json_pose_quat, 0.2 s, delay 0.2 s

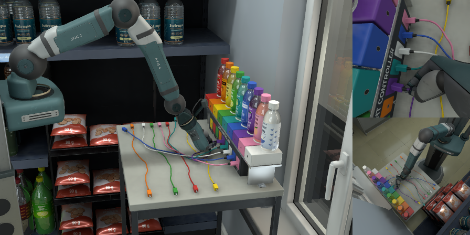R 660 -189 30, 82 27 -50, -22 -66 -72, 0, tips 8 49 120, 18 44 123, 7 44 65. Base. Camera -175 -1384 752, 45 80 -39, 87 -48 1
{"arm": {"position": [0.660, -0.189, 0.030], "rotation": [0.300, -0.819, 0.282, -0.399], "gripper": 0.000, "thumb": [0.008, 0.049, 0.120], "index": [0.018, 0.044, 0.123], "middle": [0.007, 0.044, 0.065]}, "base": [0.000, 0.000, 0.000]}

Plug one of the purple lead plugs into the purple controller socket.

{"arm": {"position": [0.637, -0.199, 0.052], "rotation": [0.290, -0.823, 0.274, -0.404], "gripper": 0.018, "thumb": [0.017, 0.024, 0.125], "index": [0.015, 0.067, 0.125], "middle": [0.007, 0.044, 0.075]}, "base": [0.000, 0.000, -0.001]}
